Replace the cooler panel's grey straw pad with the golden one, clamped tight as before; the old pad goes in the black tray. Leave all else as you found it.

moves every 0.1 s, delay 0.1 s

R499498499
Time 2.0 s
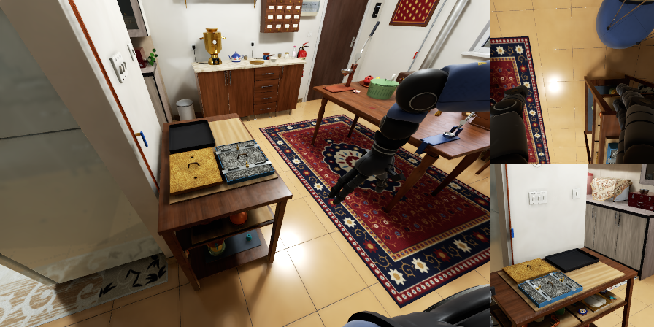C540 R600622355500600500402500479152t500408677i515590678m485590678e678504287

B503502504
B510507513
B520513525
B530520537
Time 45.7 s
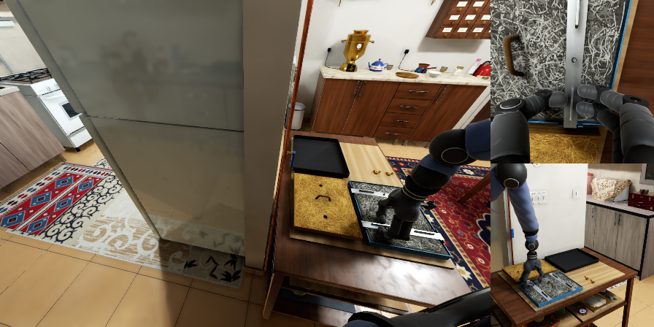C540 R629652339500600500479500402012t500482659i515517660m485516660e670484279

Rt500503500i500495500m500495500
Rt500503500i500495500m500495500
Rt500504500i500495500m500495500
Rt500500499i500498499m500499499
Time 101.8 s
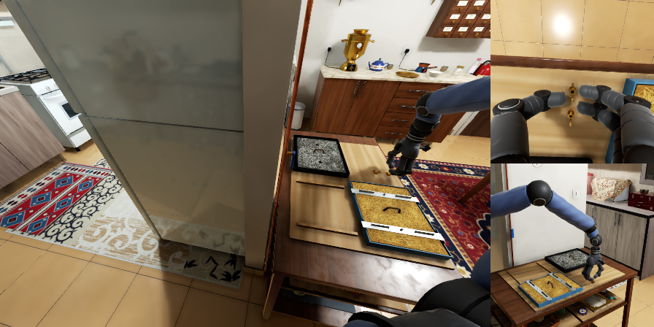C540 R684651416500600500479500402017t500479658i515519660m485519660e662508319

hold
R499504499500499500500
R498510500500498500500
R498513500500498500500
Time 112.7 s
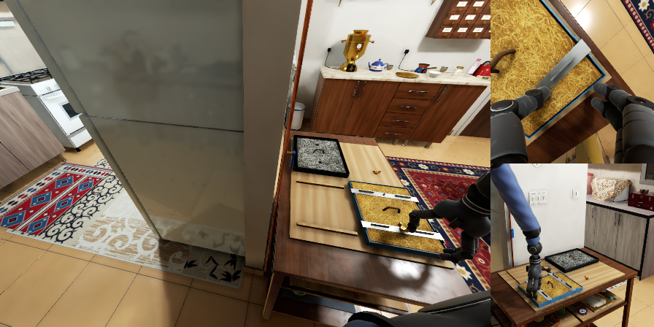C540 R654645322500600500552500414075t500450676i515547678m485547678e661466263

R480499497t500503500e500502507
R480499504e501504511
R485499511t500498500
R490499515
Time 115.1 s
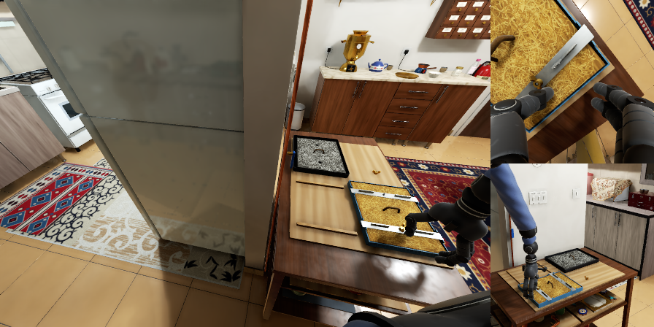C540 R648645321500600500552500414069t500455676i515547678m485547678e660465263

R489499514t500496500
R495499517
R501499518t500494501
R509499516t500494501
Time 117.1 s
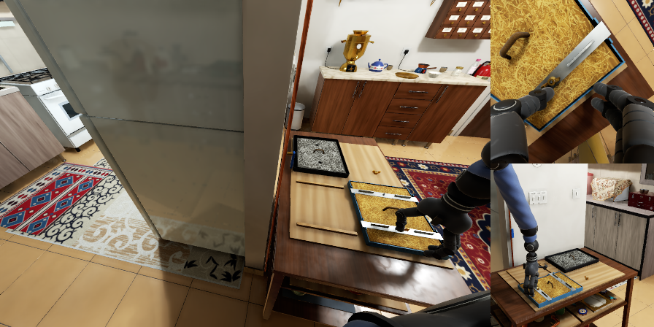C540 R645646327500600500552500414069t500455676i515547678m485547678e661467268

R513499513t500494501
R517498506
R518498501
R511497505
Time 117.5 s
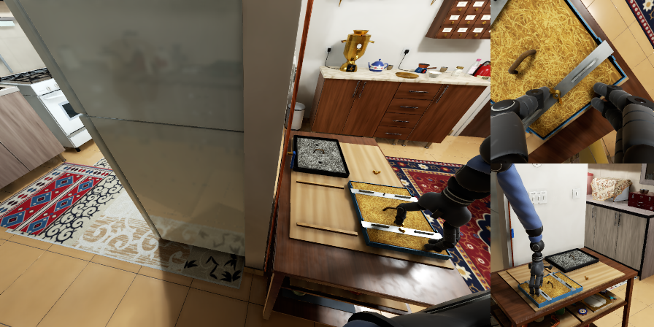C540 R651646331500600500552500415077t500448677i515547678m485547678e662469269

R502495510
R495495508t500502499
R492496504500499500500t500503499i500496495m500496495
R490496502500495500500t500509491i500488483m500488483
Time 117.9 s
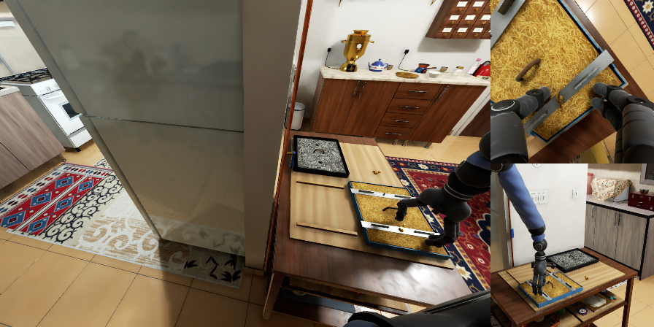C540 R651645334500600500552500415075t500449677i515547678m485547678e662469270

R489496501500490500500t500512486i500488483m500488483e497499507
R488497501501485500500t500513484i500489488m500490488e496499509
R487498502501483500500t500511489i500490495m500490495e498500508
R489498501500485500500i500490499m500490499
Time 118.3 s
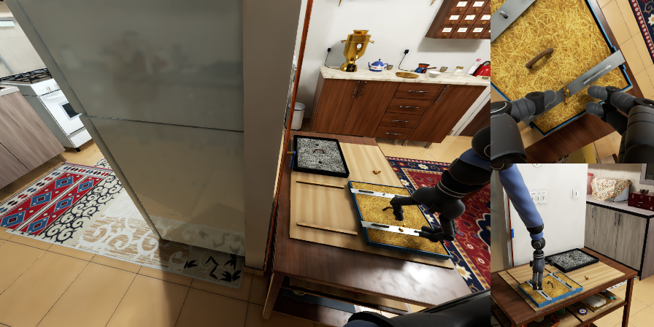C540 R647644336500600500566500425046t500464662i515533661m485533661e661468272

R492499500500488500500t500504498i500489499m500488499
R495499500500493500500t500504500i500495500m500495500
Rt500505500i500495500m500495500
Rt500508500
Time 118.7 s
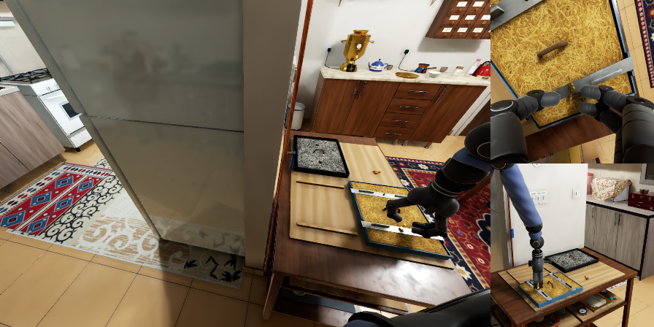C540 R644644336500600500577500436029t500470658i515522660m485522660e660467274

Rt500505500
Rt500504500
Rt500499500
R499499499t500501499i500498499m500498499
R499503499500502500500t500501500i500499500m500499500
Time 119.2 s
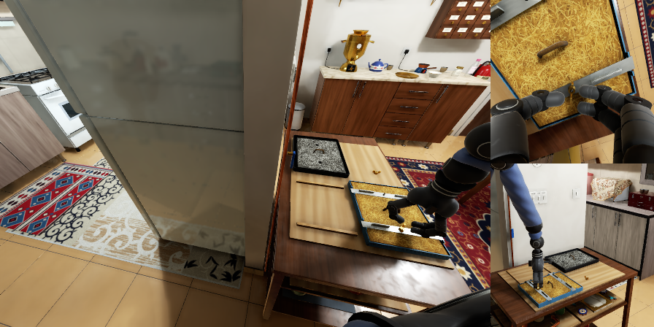C540 R644644336500600500577500436021t500476658i515520660m485520660e660467274

R499507499500503500500t500504499i500497499m500497499
R499510500t500501500i500499500m500499500
R500510500501502500500t500501500i500501500m500501500
R499509499
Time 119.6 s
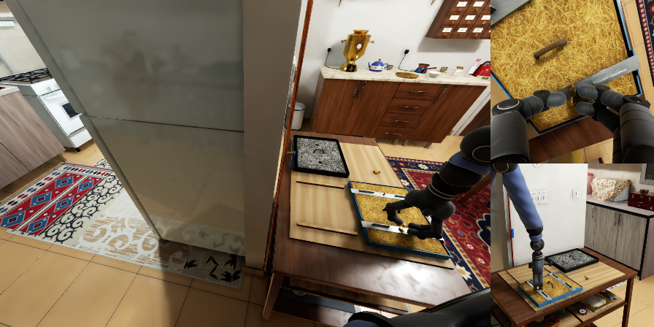C540 R644648336500600500575500433017t500478658i515518660m485518659e662470276

R499506498t500501501
R499503499
hold
Ri500501501
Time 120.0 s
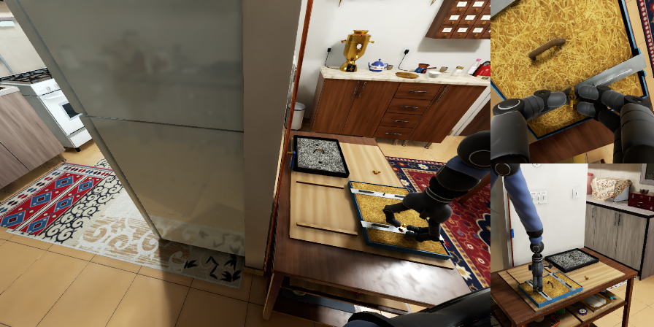C540 R644651336500600500574500432017t500479659i515519659m485519660e663473277

Rt500505500i500496501m500495500
hold
Rt500505500i500496501
Rt500504499i500496500m500495500
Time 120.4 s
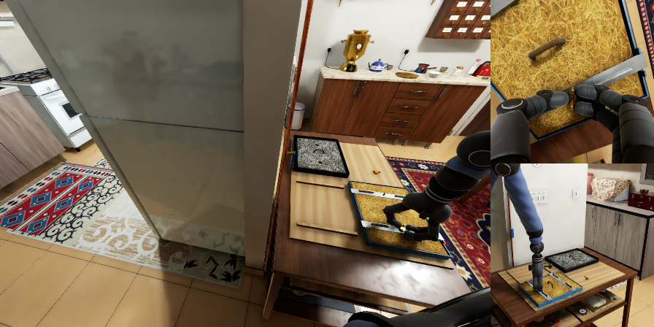C540 R644651336500600500574500432010t500483659i515516660m485515660e664473277

Rt500498499i500495500m500495500
Ri500495500
Rt500498500i500495500m500499500
Ri500495500m500501500
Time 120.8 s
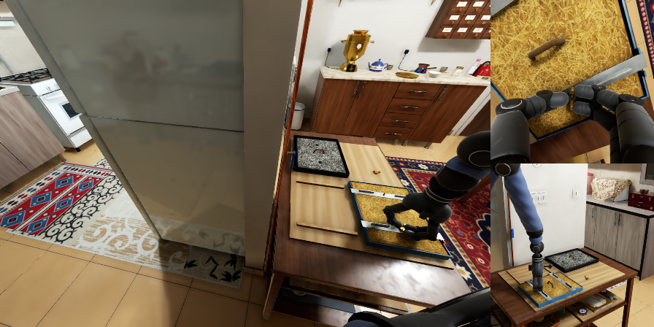C540 R644651336500600500574500432007t500482658i515512660m485511660e664473277

Rt500502499i500499499m500498499
Rt500506497i500496497m500495498
Rt500510495i500493495m500492496
Rt500510495i500492495m500492496
Rt500510495i500491496m500491496
hold
R500499499500503500500
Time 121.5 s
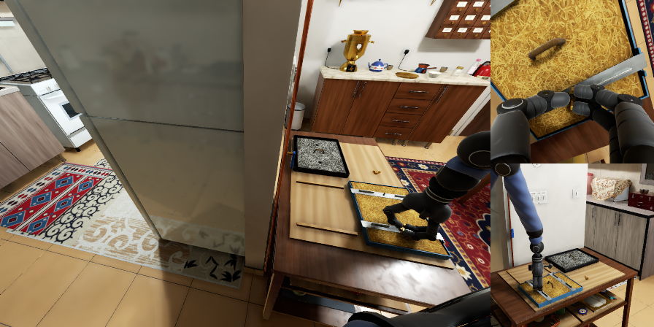C540 R644651336500600500574500432003t500484658i515510660m485510660e664473277

R500499499500518500500
R500499499499533500500
R500499499499540500500
R499499500500543500500e507509497
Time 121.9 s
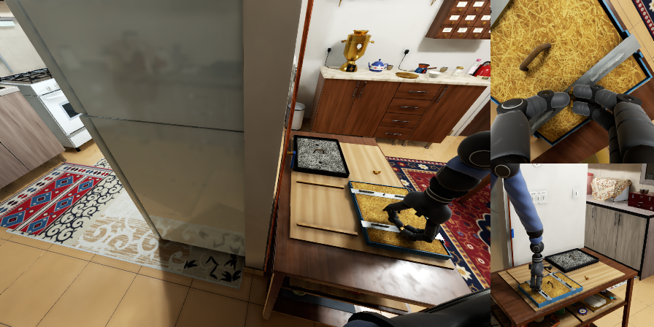C540 R644651336500600500547500412003t500484658i515509660m485510660e665475276

R500499500500543499500
R500499500499543499500
R500499500499543500500
R500499499499544500500
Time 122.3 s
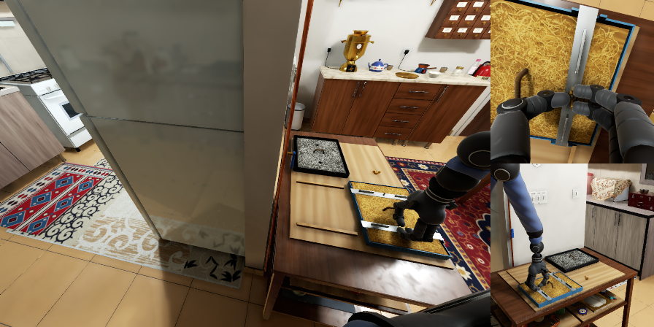C540 R644651336500600501484501401003t500484658i515510660m485510660e668477273

R500499499499544500500
R500499499499542500500e506509497
R500499499499541500500
R500499499499536500500
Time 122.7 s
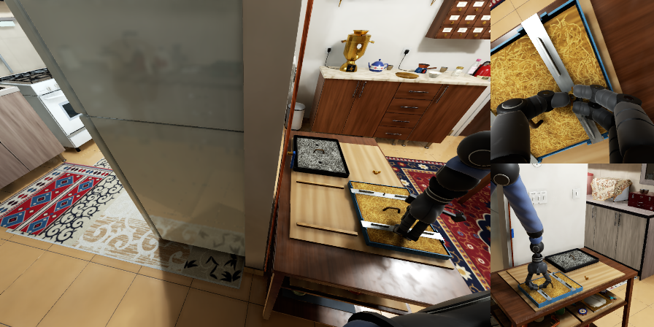C540 R644651336500600500427500431003t500484658i515510660m485510660e670480270

R500499499500522500500
Rt500507496i500495497m500493496
Rt500502499i500498499m500498499
Rt500499500i500501500m500501500
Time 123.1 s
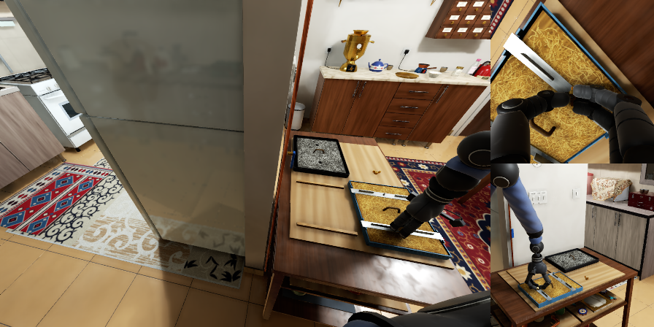C540 R644651336500600501412501453003t500484658i515510660m485511660e672482269

Rt500497500i500502500m500502500
Rt500496500i500504500m500503500
Rt500495500i500506500m500505500
Ri500509500m500508500
Ri500506500
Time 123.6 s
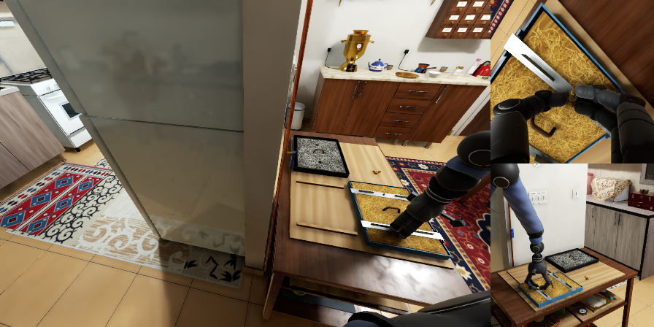C540 R644651336500600500412500453012t500480658i515515660m485515660e672482269

Rt500500501m500503500
Rt500500501
hold
hold
R499491499
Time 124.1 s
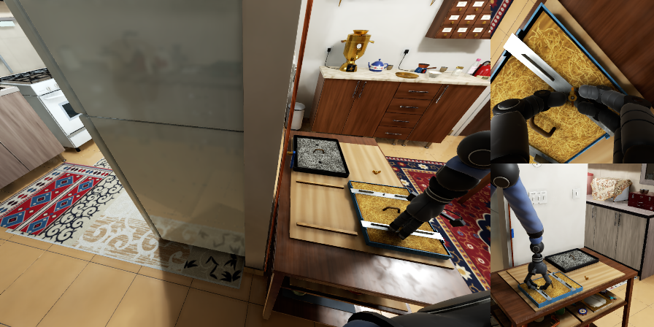C540 R644651336500600500412500453018t500479659i515519660m485520660e672482269

R499484500
R501481507500498500500
R504484516500495500500
R509490529500491500500e499504516
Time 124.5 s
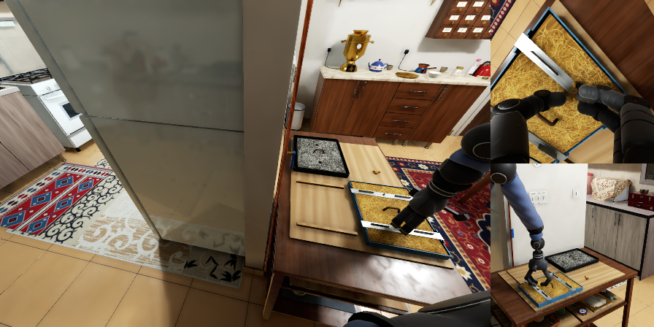C540 R644645339500600500413500451018t500479659i515519660m485520660e670479267

R513497541500488500500e501511526
R516499550500485500500e502516531
R517499554500483500500e501518534
R516498554501483500500e497516537
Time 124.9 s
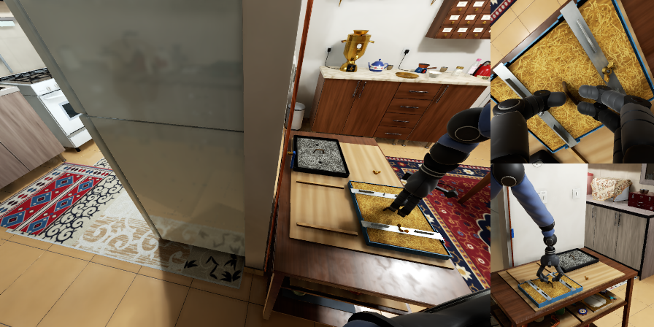C540 R650644358499600499424499434018t500479659i515519660m485520660e669482277

R515498553501484499500e497516536
R515498551501485499500e500521533
R515498548501486500500
R515498547502486500500
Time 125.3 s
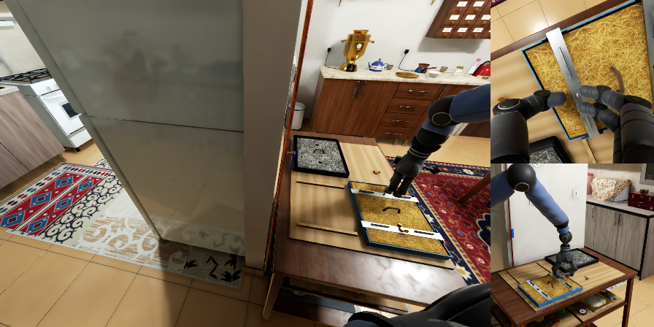C540 R658644381500600499443499418018t500479659i515519660m485520660e668489292

R514498546502486499500
R514498546501486499500
R515498547501485500500
R515499546501485500500
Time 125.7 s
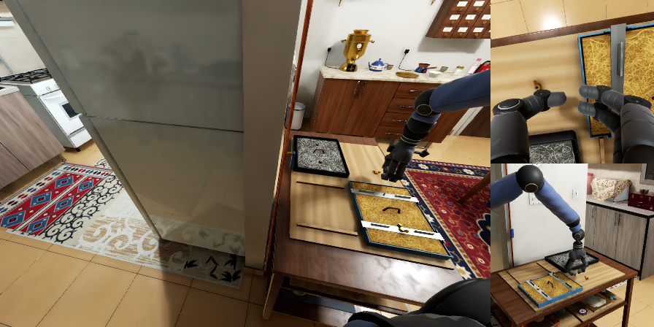C540 R664644402500600499462499408018t500479659i515519660m485520660e661492308

R512504539502488499500e485518535
R509511529502491499500
R506515516502495500500
R502514506501498500500
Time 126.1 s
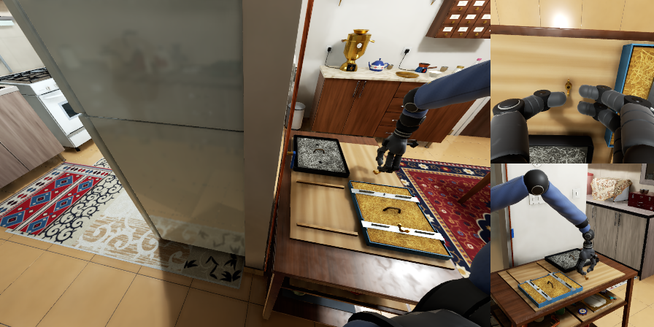C540 R669648418500600499478499402018t500479659i515519660m485520660e654497323

R500508500
hold
hold
hold
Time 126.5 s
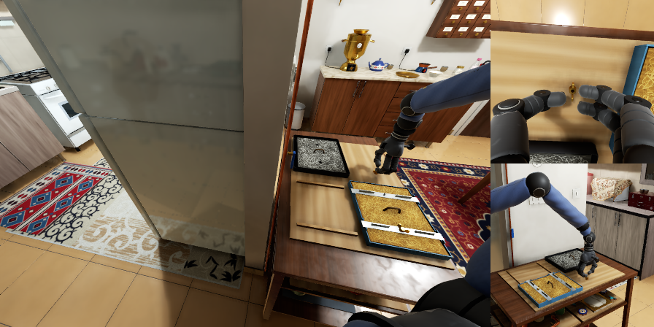C540 R670651419500600500479500402018t500479659i515519660m485520660e653500326

R500504499
R500510499
R500513499
R499512500
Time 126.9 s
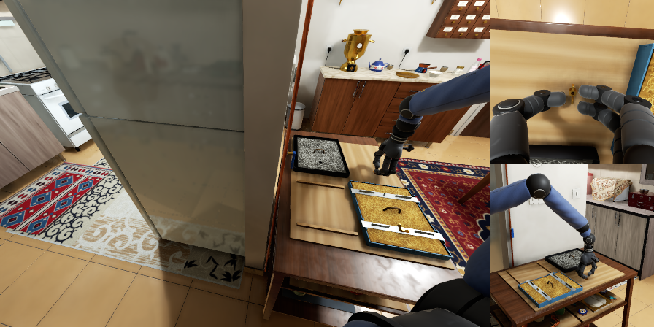C540 R670655419500600500479500402018t500479659i515519660m485520660e653501327

R499511499
R499508499
R499503499
hold
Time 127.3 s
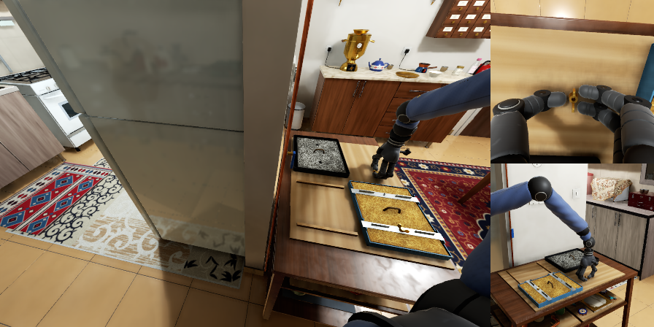C540 R670659419500600500479500402018t500479658i515519660m485520660e653505329

hold
Rt500504500i500496500m500496500
Rt500505500i500495500m500495500
Rm500495500
R500500498t500503500i500495500m500495500
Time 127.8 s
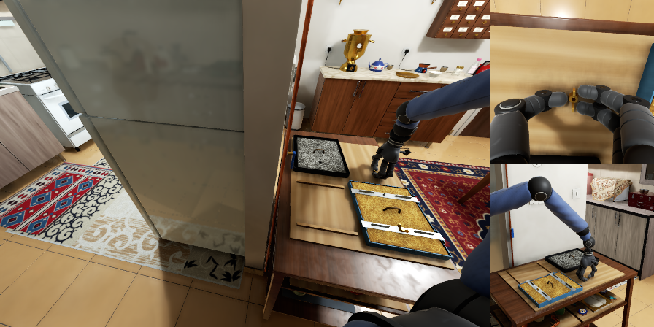C540 R670659420500600500479500402012t500482658i515517660m485517660e654505329

Rt500503500i500495500m500495500
Rm500495500
Rt500499500i500501500m500500499
Rt500501499i500499499m500499499
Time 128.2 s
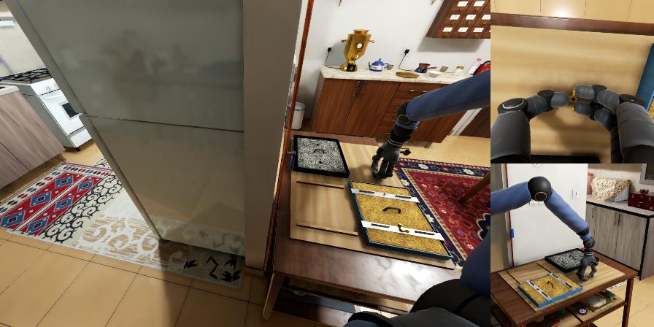C540 R670659420500600500479500402006t500484658i515513660m485513660e654505329

Rt500503498i500498498m500498498
hold
Rt500504498i500497499m500497499
hold
Rt500503499
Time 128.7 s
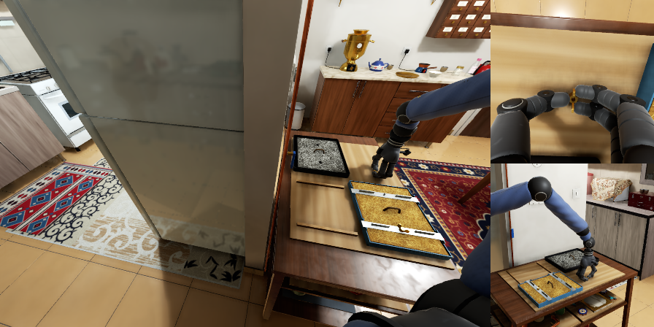C540 R670659420500600500479500402005t500485657i515513659m485513659e654505329

hold
hold
R499495499
R499490499
R499481499
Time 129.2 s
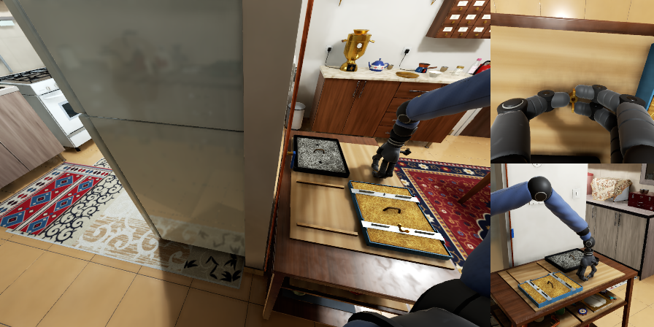C540 R670659419500600500479500402005t500485658i515513659m485513659e654505328

R499474497
R496472493
R492474487
R487481476
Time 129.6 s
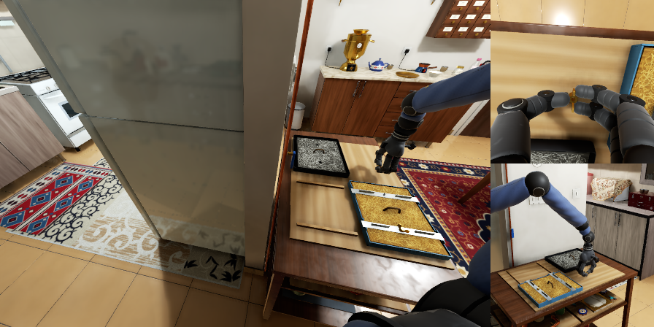C540 R669649418500600500479500402005t500485658i515513659m485513660e654499324

R481490464500499500500
R477495456
R474497452
R473498451
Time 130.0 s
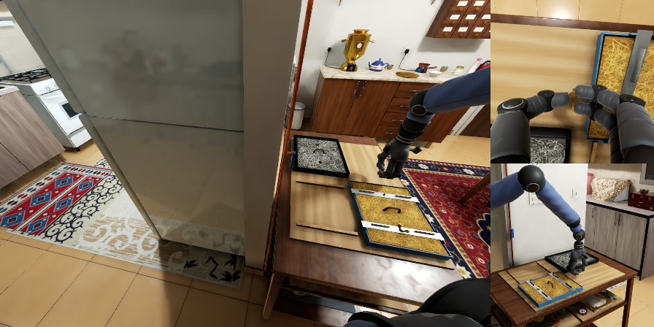C540 R660645402500600501480501402005t500485658i515513659m485513660e659492312

R474498453
R477499459
R482500467
R488502479
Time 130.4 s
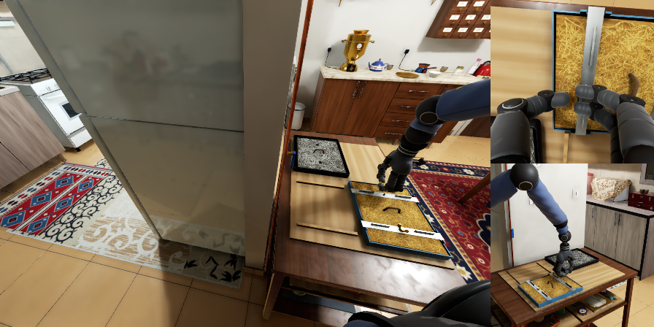C540 R650645383500600501480501402005t500485658i515513659m485513660e665488299

R494504489
R497502495
hold
hold
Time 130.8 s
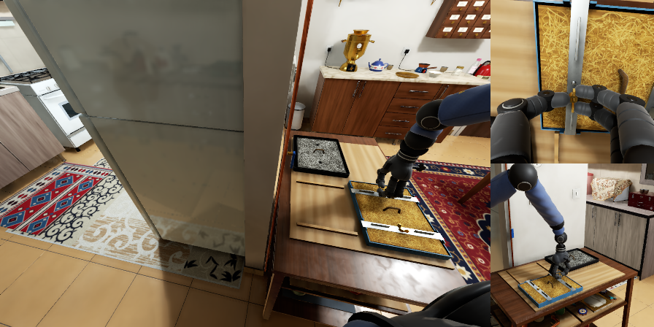C540 R648647379500600500480500402005t500485658i515513659m485513660e666488296

R499498499
R500499499
R505501498
R510502497
R510504497
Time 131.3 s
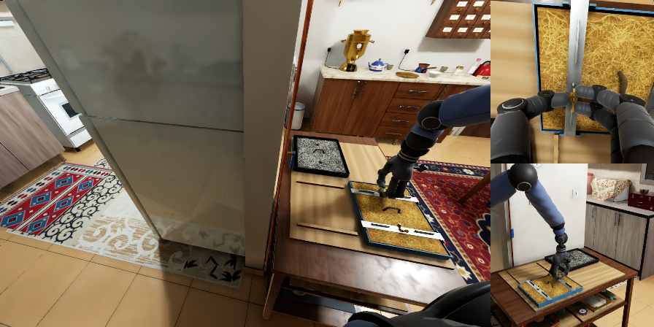C540 R649648379500600500480500402005t500485658i515513659m485513660e666488296

R507505497
R503505498
R500505499
R499503499t500501500i500499500m500499500
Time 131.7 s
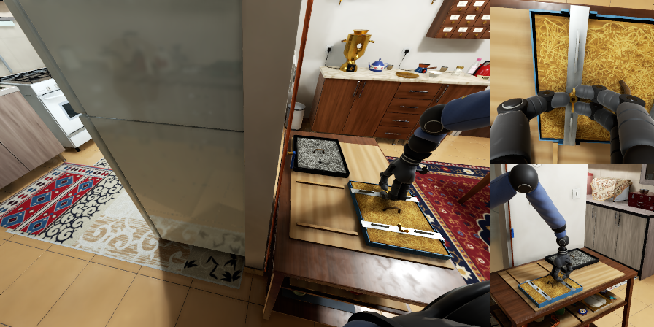C540 R652650378500600500480500402005t500485658i515513659m485513660e667490295

Rt500499500i500501500m500501500
Rt500498500i500502500m500502500
Rt500496500i500504500m500504500
Rt500496500i500505500m500505500
hold
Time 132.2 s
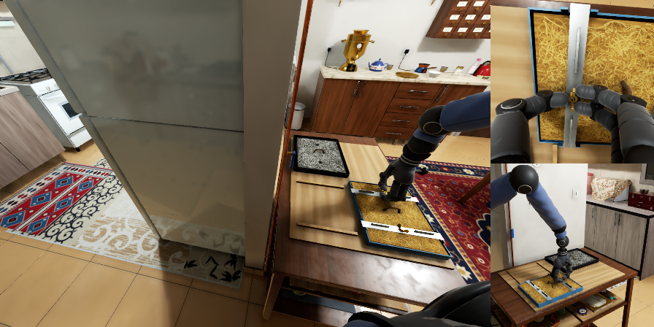C540 R652651378500600500480500402009t500483658i515515659m485514660e668491296

Rm500503500
Ri500502500
hold
Rm500501500
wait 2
R499494499t500491500i500508500m500508500
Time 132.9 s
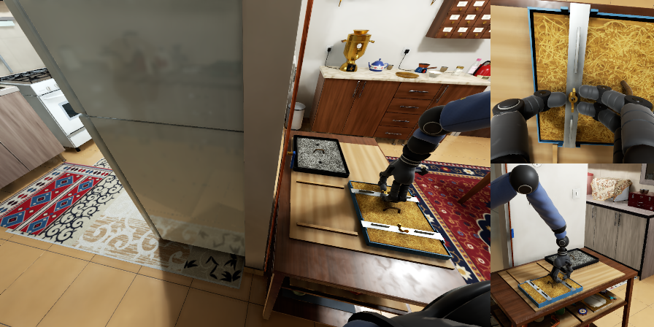C540 R652651378500600500480500402017t500479658i515520660m485519660e668491296

R499490498500499500500t500484502i500517503m500517503
R500487498500495500500t500482509i500524515m500524515
R500486499500489500500t500479518i500520517m500520517
R500488499500478500500e489486506
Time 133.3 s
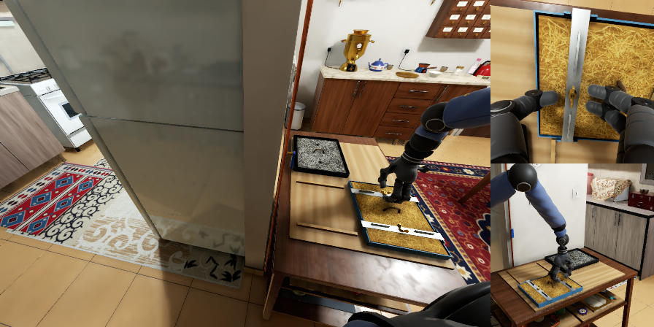C540 R652648378500600500485500401053t500463664i515539669m485539669e667489295

R500491498500468500500i500505505m500505505
R499494498501462500500
R499497499501460500500i500501501
R500498499500464500500
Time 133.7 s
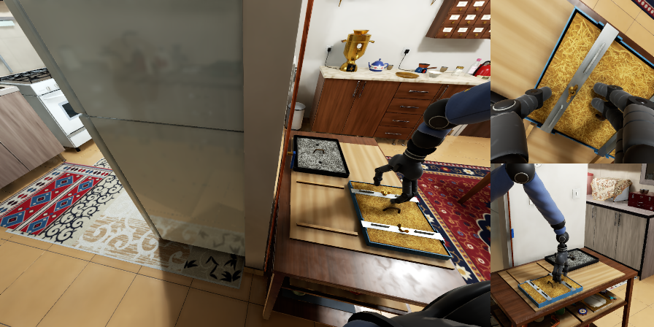C540 R652645378500600500535500406074t500451677i515548677m485548678e661481297

R500498499500470500500
R504498499501483500500
R510499498501494500500
R515499496
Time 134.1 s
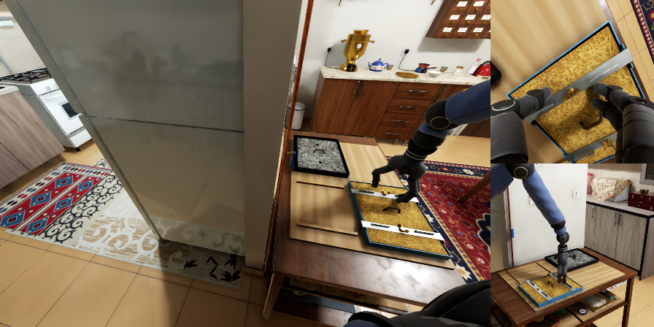C540 R654645377500600500566500425074t500451676i515548678m485548678e657477300

R516498495e502503500
R515498494
R514498492
R514498488
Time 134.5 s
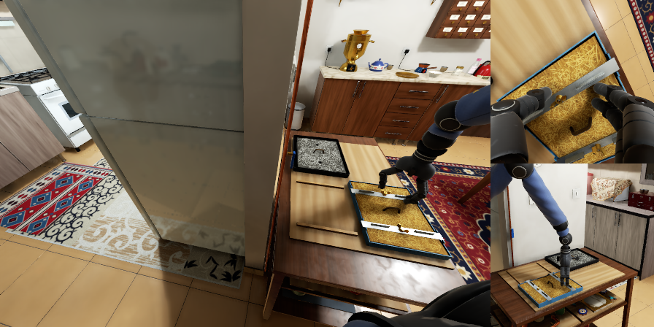C540 R661645376500600501566500425074t500451676i515548678m485548678e657477298

R512498486
R508498483
R504499481
R498499481
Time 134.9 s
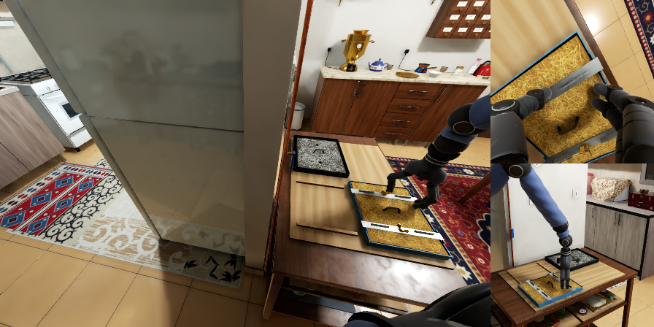C540 R666645369500600501566500425075t500450677i515548678m485548678e659476293

R492498482
R485498486t500502500
R482498491
R480499499
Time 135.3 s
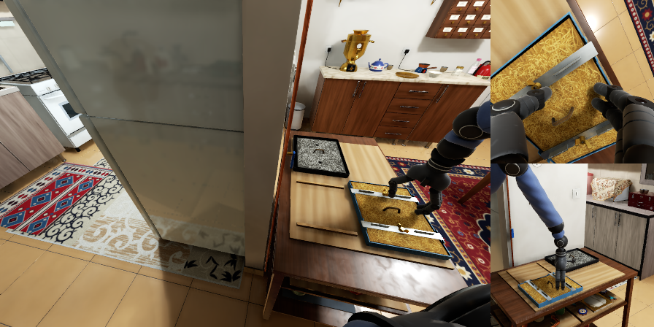C540 R662645363500600501565500424073t500452676i515548678m485548678e659474289

R481499506
R486499513
R492498517t500497500
R499498518
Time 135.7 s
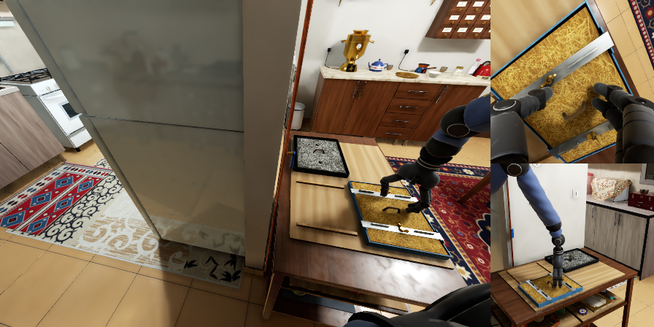C540 R655645367500600500566500425071t500454676i515548678m485548678e659474292

R506498517t500496500
R513498513
R517499507t500497500
R518499499
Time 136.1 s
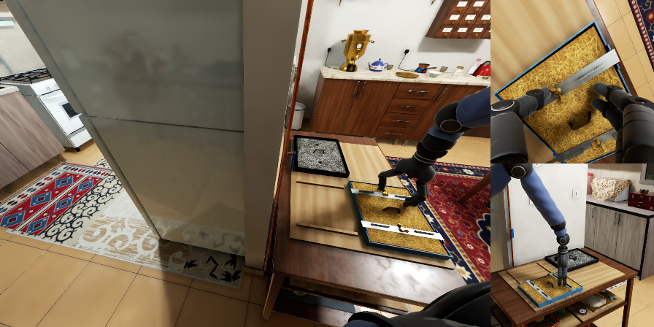C540 R659645373500600500566500425076t500449676i515548678m485548678e658477296

R517498493t500501501
R513498487e502501495
R507499482t500504500
R500498480t500505500
